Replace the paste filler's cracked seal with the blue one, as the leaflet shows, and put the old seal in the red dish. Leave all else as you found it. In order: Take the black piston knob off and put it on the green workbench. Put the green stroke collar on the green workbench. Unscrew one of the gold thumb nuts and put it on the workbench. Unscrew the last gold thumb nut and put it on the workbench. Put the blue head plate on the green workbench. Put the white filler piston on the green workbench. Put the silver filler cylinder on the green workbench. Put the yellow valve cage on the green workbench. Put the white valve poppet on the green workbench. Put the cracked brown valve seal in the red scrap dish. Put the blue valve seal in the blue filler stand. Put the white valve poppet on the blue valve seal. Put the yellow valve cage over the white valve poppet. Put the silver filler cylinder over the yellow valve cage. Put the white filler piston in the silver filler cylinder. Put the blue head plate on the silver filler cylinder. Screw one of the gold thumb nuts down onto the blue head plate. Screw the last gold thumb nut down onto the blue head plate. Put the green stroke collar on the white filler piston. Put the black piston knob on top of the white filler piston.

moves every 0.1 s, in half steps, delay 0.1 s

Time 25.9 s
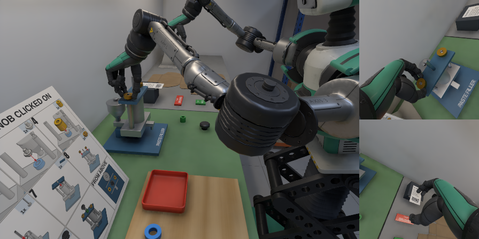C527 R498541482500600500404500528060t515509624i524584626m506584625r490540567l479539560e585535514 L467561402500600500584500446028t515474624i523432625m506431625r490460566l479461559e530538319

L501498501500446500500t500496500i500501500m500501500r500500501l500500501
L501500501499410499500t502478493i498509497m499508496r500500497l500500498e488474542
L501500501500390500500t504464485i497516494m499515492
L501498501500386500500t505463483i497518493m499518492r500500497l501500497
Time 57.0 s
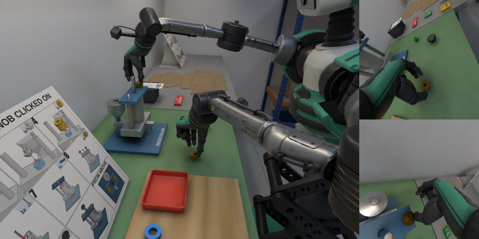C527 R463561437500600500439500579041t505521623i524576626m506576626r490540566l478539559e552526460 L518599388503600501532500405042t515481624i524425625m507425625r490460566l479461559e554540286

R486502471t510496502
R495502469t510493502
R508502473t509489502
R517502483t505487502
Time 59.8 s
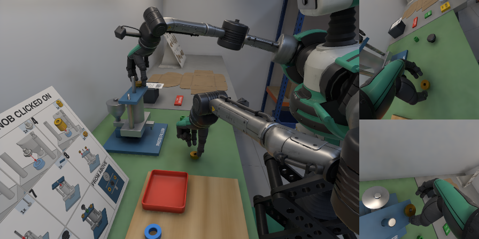C527 R467561436500600500439500579055t512507624i524576626m506576626r490540566l478539559e553525464 L518599387503600501532500405042t515481624i524425625m507425625r490460566l479461559e554540286

R473500498t503510500
R473498487t507508500
R476500475t509504501
R484502471t510499501
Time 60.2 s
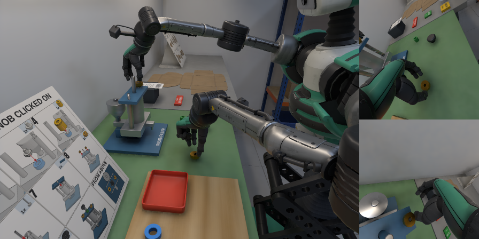C527 R462561437500600500439500579038t507523623i524576626m506576626r490540566l478539559e552526458 L518599388503600501532500405042t515481624i524425625m507425625r490460566l479461559e554540286

R494502470t509494501
R505502473t507490501
R516500482t504488502
R523498495t500489501
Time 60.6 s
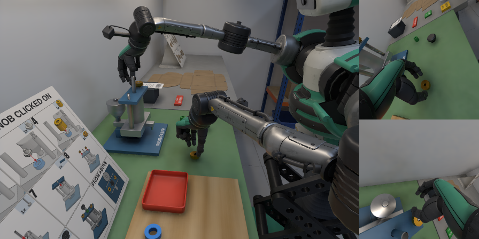C527 R461561431500600500439500579038t519523623i524576626m506576626r490540566l478539559e552526452 L518600387503600501532500405042t515481624i524425625m507425625r490460566l479461559e554540286

R527498508t498492501
R527500516t495495500
R522500523t491497500
R516500529t489502500
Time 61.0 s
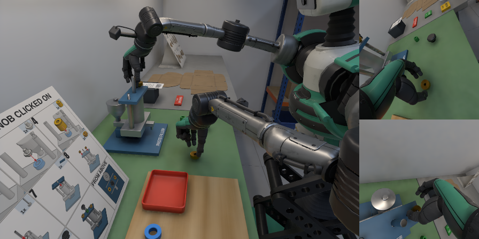C527 R465561431500600500439500579049t525512625i524576626m506576626r490540566l478539559e552525459 L518600387503600501532500405042t515481624i524425625m507425625r490460566l479461559e554540286

R505498531t488508500
R494498528t490513500
R481500518t495515499
R474502505t501513499
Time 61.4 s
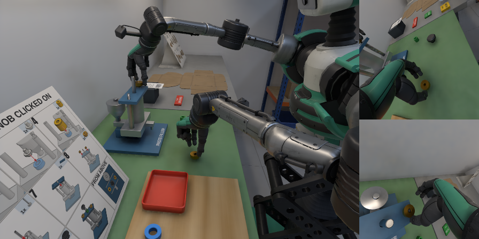C527 R467561437500600500439500579049t509512624i524576626m506576626r490540566l478539559e553525463 L518599388503600501532500405042t515481624i524425625m507425625r490460566l479461559e554540286

R473500490t504508499
R476498481t506504500
R481500474t508500501
R488502470t509496502
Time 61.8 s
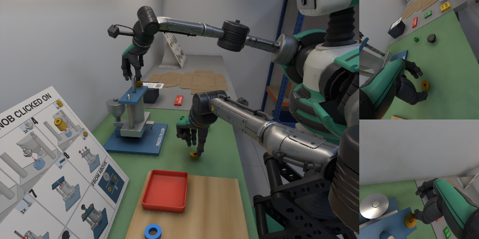C527 R461561436500600500439500579035t509526622i524576626m506576626r490540566l478539559e552526454 L518599388503600501532500405042t515481624i524425625m507425625r490460566l479461559e554540286

R498502472t508492502
R509502478t506489502
R519500488t503487502
R527500493t499488501
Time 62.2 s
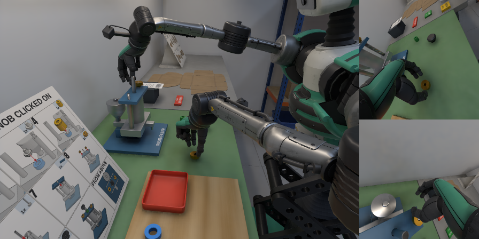C527 R461561431500600500439500579038t520523624i524576626m506576626r490540566l478539559e552526452 L518600387503600501532500405042t515481624i524425625m507425625r490460566l479461559e554540286

R537500487t497491501
R543502478t494494500
R531500484t494499500
Rt497504499
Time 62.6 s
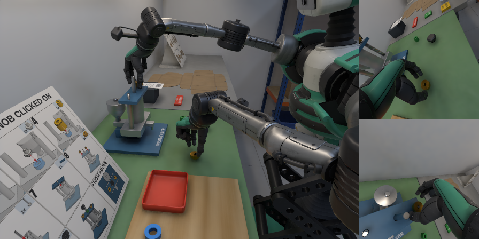C527 R468561428500600500439499579049t518512625i524576626m506576626r490540566l478539559e552525458 L518600387503600501532500405042t515481624i524425625m507425625r490460566l479461559e554540286

hold
Rt500504500
Rt500502500
hold
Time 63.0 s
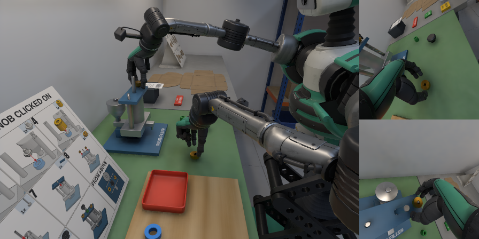C527 R469561428500600500439500579045t515516624i524576626m506576626r490540566l478539559e552525459 L518600387503600501532500405042t515481624i524425625m507425625r490460566l479461559e554540286

R494498511
R487496532
R486498544
R495498538
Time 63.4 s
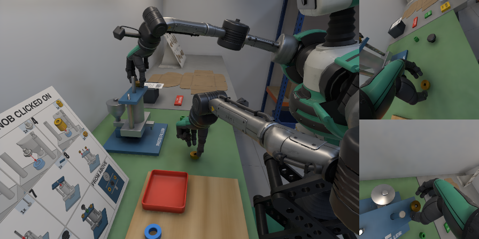C527 R468561431500600500439500579049t516512625i524576626m506576626r490540566l478539559e552525460 L518600387503600501532500405042t515481624i524425625m507425625r490460566l479461559e554540286

R498498532t499509500
R491500528t499513500
R480500517t502515499
R473500504t505515499
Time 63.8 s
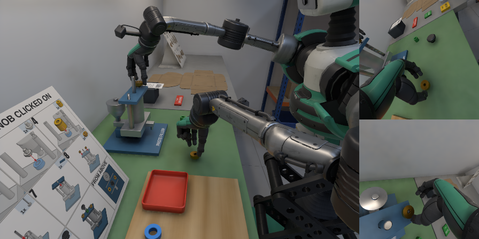C527 R467561437500600500439500579050t510511624i524576626m506576626r490540566l478539559e553525464 L518599387503600501532500405042t515481624i524425625m507425625r490460566l479461559e554540286

R471500490t507512499
R474500478t509506500
R484500471t507500501
R492500472t505496501
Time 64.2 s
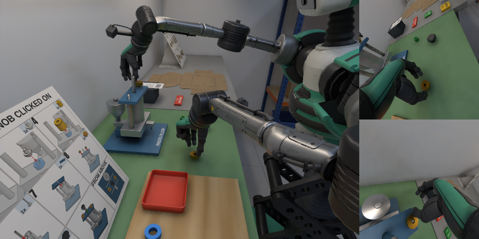C527 R461561435501600500439500579034t517527623i524576626m506576626r490540566l478539559e552526453 L518600387503600501532500405042t515481624i524425625m507425625r490460566l479461559e554540286

R502500476t502493501
R512500483t500493501
R521498493t498492501
R527498502t496492501
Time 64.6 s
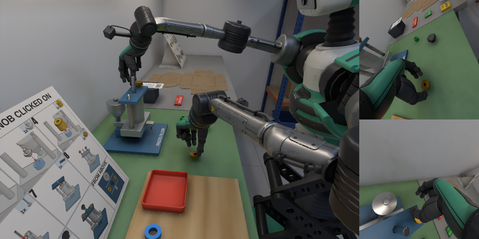C527 R462561431500600500439500579038t521523624i524576626m506576626r490540566l478539559e552526451 L518600387503600501532500405042t515481624i524425625m507425625r490460566l479461559e554540286

R528498512t493492500
R526498522t489493500
R521498530t487496500
R509498536t485503499
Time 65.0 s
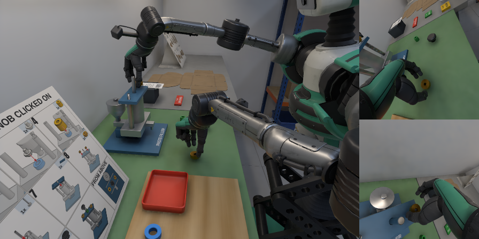C527 R467561432500600500439500579053t523508625i524576626m506576626r490540566l478539559e552525460 L518600387503600501532500405042t515481624i524425625m507425625r490460566l479461559e554540286

R494500531t488510499
R480500519t493513499
R474500502t499511500
R475498488t502508500
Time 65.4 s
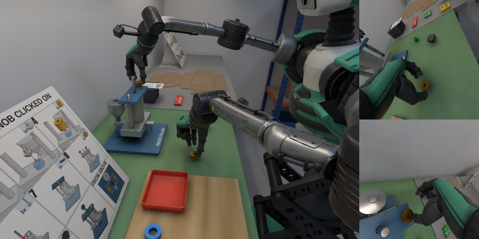C527 R465561438500600500439500579046t507515623i524576626m506576626r490540566l478539559e553525463 L518600388503600501532500405042t515481624i524425625m507425625r490460566l479461559e554540286

R476498481t506505500
R481500474t510501501
R489502469t511496502
R501502469t511492502
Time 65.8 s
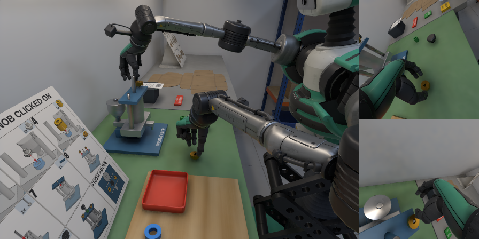C527 R460560435500600500439500579033t509528622i524576626m506576626r490540566l478539559e552525453 L518599388503600501532500405042t515481624i524425625m507425625r490460566l479461559e554540286

R512502478t508489502
R523502489t503488501
R533500494t500492501
R543502484t497495500e501504544
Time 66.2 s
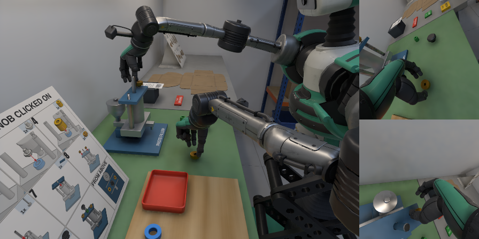C527 R464561430500600500439500579046t521516624i524576626m506576626r490540566l478539559e552525455 L518600387503600501532500405042t515481624i524425625m507425625r490460566l479461559e554540286

R537502481t495498500e501504530
R519502488t496501500
Rt498503500
hold
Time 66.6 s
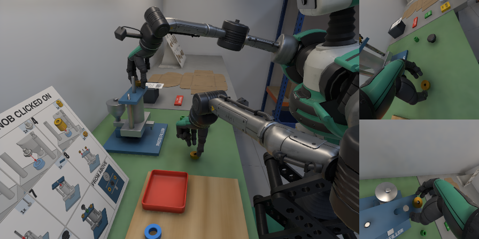C527 R469561428500600500439499579047t516514625i524576626m506576626r490540566l478539559e552525459 L518599387503600501532500405042t515481624i524425625m507425625r490460566l479461559e554539286

hold
R500498500500498500500t499505500i500494500m500494500
R501496499500496500500t499511500i500489500m500489500
R500498500500494500500t500504499i500498499m500498499
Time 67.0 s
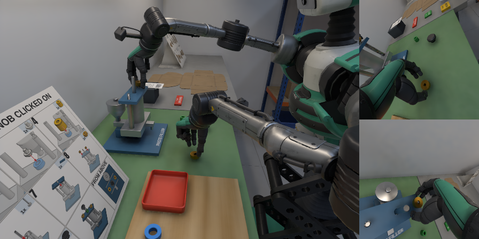C527 R469561428500600500438500579040t515518625i524573626m506573626r490540566l478539559e552525459 L518600387503600501532500405042t515481624i524425625m507425625r490460566l479461559e554540286

R500498500500494500500t501511498i499495499m500495498r500501499l501500499
R500500500500492500500t500502500i500497500m500497500r500500501l501500500
R500500500500482500500i500497501m500496501
R500500500500446500500i500501500m500501500l500500501
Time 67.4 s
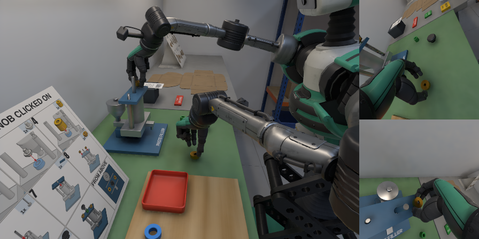C527 R469561427500600501432500573026t515526624i524567626m506567625r491540566l479539559e553525462 L518600387503600501532500405042t515481624i524425625m507425625r490460566l479461559e554540286

R500500500499408499500t501509498i499498499m500499499r499501498l500500499
R501500501499390499500t502516495i499494498m500494497r500500497l500500497
R501498501500396500500t502522493i499489497m500489496
R500496500499434501500t501519494r500500497
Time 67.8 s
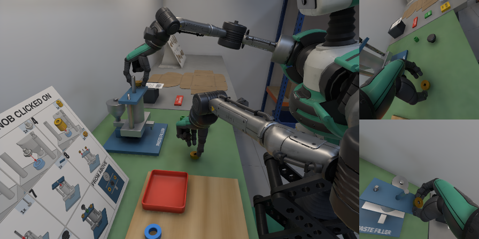C527 R469561427501600501402500519023t516528624i523566625m506567625r490540564l479539557e556527477 L518599388503600501532500405042t515481624i524425625m507425625r490460566l479461559e554540286

R497494500499474501500r500500497l501501498
R497494500l501501498
R500492500t501519494r500500497l501501498
Rm500491497l500500498
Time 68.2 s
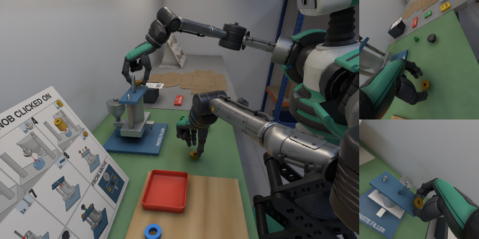C527 R469560427500600501400500499022t515528624i524565625m506566624r490540561l479540555e558529482 L518600387503600501532500405042t515481624i524425625m507425625r490460566l479461559e554540286

hold
Rr500501497l500500498
hold
R500498500
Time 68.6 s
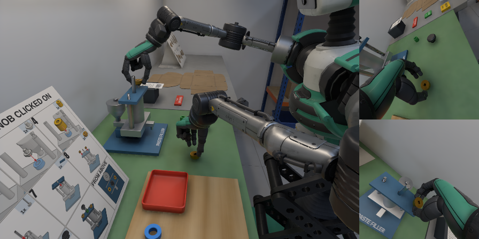C527 R469560427500600500400500499022t515528624i524565625m507566625r491541558l479540552e558529482 L518600387503600501532500405042t515481624i524425625m507425625r490460566l479461559e554540286

R500486500m499491497r499501499l500501499
R500472500
R506466500500502500500
R511468500500506500500r500501499l500501499
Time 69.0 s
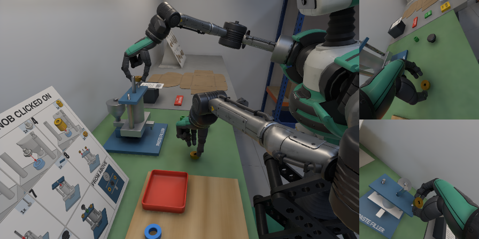C527 R469556427500600500400500499022t515529624i524565625m506566625r490541557l479541551e558527482 L518600387503600501532500405042t515481624i524425625m507425625r490460566l479461559e554540286

R513478502500516500500
R514490503500526500500
R520500503500532500500
R523504503500534500500
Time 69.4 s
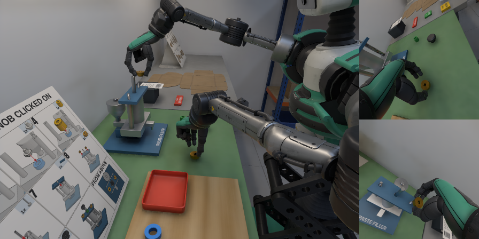C527 R472552428500600500401500513022t515529624i524565625m506566625r490542556l478542551e558524481 L518600387503600501532500405042t515481624i524425625m507425625r490460566l479461559e554540286

R524506505500536500500
R525506503500536500500
R525508503501536499500
R525510503501536499500
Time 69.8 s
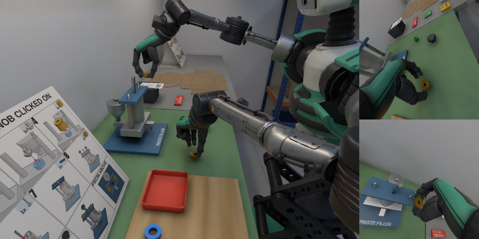C527 R477554429500600500408500539022t515529624i524565625m506566625r490542556l478542551e558523481 L518600387503600501532500405042t515481624i524425625m507425625r490460566l479461559e554540286

R525510503500536500500
R523510503500536500500
R520512503501536499500
R518516502501536499500
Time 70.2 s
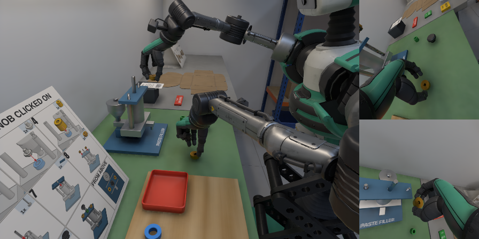C527 R482557430499600500422500563022t515529624i524565625m506566625r490542556l478542551e558522479 L518600387503600501532500405042t515481624i524425625m507425625r490460566l479461559e554540286

R521526502500532500500e497494489
R523540503500526500500e499498496
R517566503e496518504
R510592502501504499500e494540511
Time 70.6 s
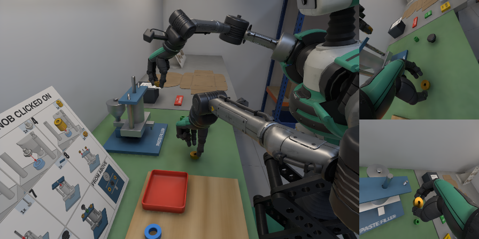C527 R487564430499600501437499578022t515529624i524565625m506566625r490542556l478542551e557522477 L518599387503600501532500405042t515481624i524425625m507425625r490460566l479461559e554539286

R503606503
R501604501
R501600501
R503594500
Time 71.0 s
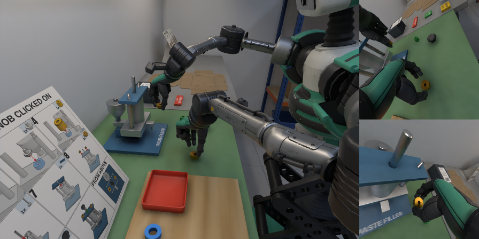C527 R487586431500600501438499578022t515529624i524565625m506566625r490542556l478542551e555531478 L518600387503600501532500405042t515481624i524425625m507425625r490460566l479461559e554540286

R501574499
R500552500
R500534500
R501524501
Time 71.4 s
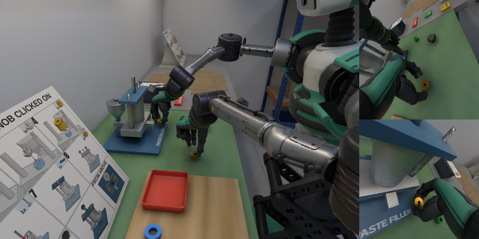C527 R487602431500600501438499578022t515529624i524565625m506566625r490542556l478542551e554539478 L518600387503600501532500405042t515481624i524425625m507425625r490460566l479461559e554540286

R500512500
hold
Rm500490496r500501500
hold
Rt501514496i499493498m500492497 Lt500503500i500497500m500497500
